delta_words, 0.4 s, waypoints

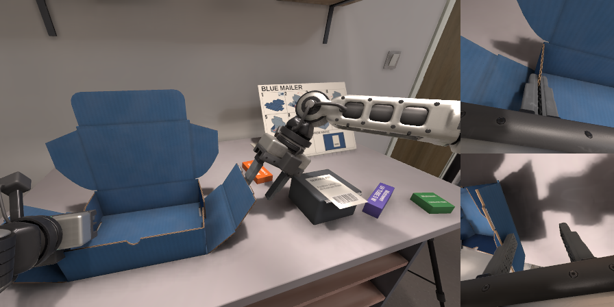R 64 266 353, -50 86 -11, 84 51 19, 64. L -304 295 295, -18 52 84, 98 0 21, 2. Base. Camera 348, 0 44 90, 100 0 0

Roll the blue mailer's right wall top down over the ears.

R left 67 down 4 near 14 tipnear 5 tipleft 20 open 1 L left 1 down 11 tipnear 2 close 2 B500500500
